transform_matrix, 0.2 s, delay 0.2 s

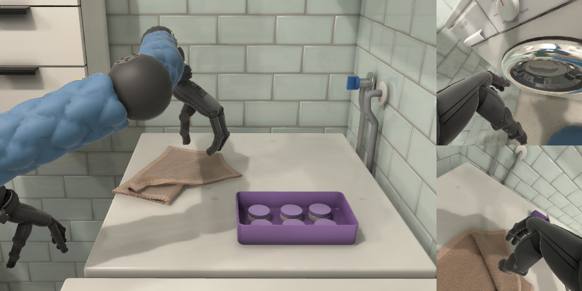R 654 -223 929, -7 11 -99, 48 -87 -13, 45, tips 17 16 124, 26 77 124, 6 78 125, -15 78 121. L 364 18 665, -11 0 -99, -99 0 11, 96, tips 17 13 122, 29 -106 123, 6 -107 125, -18 -107 121. Camera 21 -908 1298, 66 65 -38, 71 -71 0
right matrix: 0.876 0.477 -0.066 0.654 0.482 -0.870 0.107 -0.223 -0.007 -0.126 -0.992 0.929; gripper: 0.045; thumb: 0.017 0.016 0.124; index: 0.026 0.077 0.124; middle: 0.006 0.078 0.125; ring: -0.015 0.078 0.121
left matrix: 0.000 -0.994 -0.107 0.364 -1.000 0.000 -0.002 0.018 0.002 0.107 -0.994 0.665; gripper: 0.096; thumb: 0.017 0.013 0.122; index: 0.029 -0.106 0.123; middle: 0.006 -0.107 0.125; ring: -0.018 -0.107 0.121

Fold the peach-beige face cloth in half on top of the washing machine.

right matrix: 0.923 0.385 -0.025 0.722 0.386 -0.921 0.050 -0.240 -0.003 -0.056 -0.998 0.904; gripper: 0.046; thumb: 0.017 0.015 0.124; index: 0.026 0.078 0.124; middle: 0.006 0.078 0.124
left matrix: 0.000 -0.994 -0.107 0.364 -1.000 0.000 -0.003 0.018 0.003 0.107 -0.994 0.665
